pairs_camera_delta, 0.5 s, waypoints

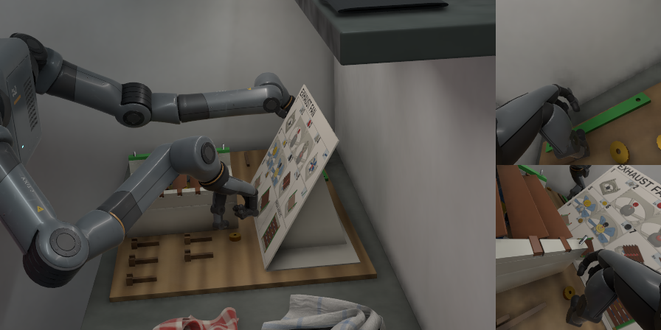R -26 128 1608, 5 93 36, 77 -27 58, 23, tips 17 19 108, 26 73 109, 6 44 75, -13 41 66. L 181 -36 2004, 12 92 38, -96 20 -18, 20, tips 17 -21 107, 26 -71 109, 6 -44 74, -13 -40 67. Base. Camera 741, -5 -93 -36

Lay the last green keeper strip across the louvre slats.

R: position x=+1 y=+21 z=+2 rotation rx=-0.3 ry=+0.2 rz=-0.4 grip=+1 thumb thumb_x=+0 thumb_y=+1 thumb_z=+0 index index_x=+0 index_y=+0 index_z=+0 middle middle_x=+0 middle_y=+0 middle_z=+1 ring ring_x=+0 ring_y=+0 ring_z=+0 | L: position x=+2 y=+28 z=+10 grip=-1 thumb thumb_x=+0 thumb_y=+0 thumb_z=+0 index index_x=+0 index_y=+0 index_z=+0 middle middle_x=+0 middle_y=+0 middle_z=+0 ring ring_x=+0 ring_y=+0 ring_z=+0 | base forward=+0 left=+0 turn_left=+0.0
